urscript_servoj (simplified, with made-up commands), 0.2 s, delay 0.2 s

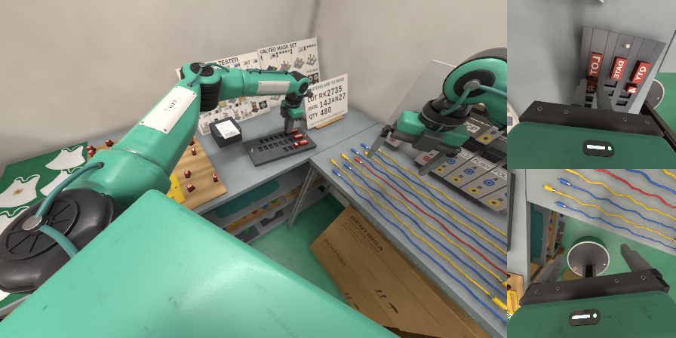R joints 98 37 -85 104 -81 98 -112, 560 -142 232, 0 0 -100, 0 -100 0, 110. L joints 92 23 -108 55 102 -78 -8, 770 218 59, -1 0 -100, -62 -78 1, 19. Torso joints 628. Base. Head 29 51. Camera 123 38 563, 55 31 -78, 49 -87 0
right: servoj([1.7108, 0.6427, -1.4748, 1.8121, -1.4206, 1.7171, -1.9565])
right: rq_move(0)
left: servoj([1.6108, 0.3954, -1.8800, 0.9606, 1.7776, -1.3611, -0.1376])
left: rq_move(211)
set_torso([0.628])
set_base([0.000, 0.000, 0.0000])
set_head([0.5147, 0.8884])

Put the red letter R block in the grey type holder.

left: servoj([1.6110, 0.4010, -1.8798, 0.9692, 1.7751, -1.3600, -0.1356])
left: rq_move(255)
set_base([0.000, 0.000, 0.0003])
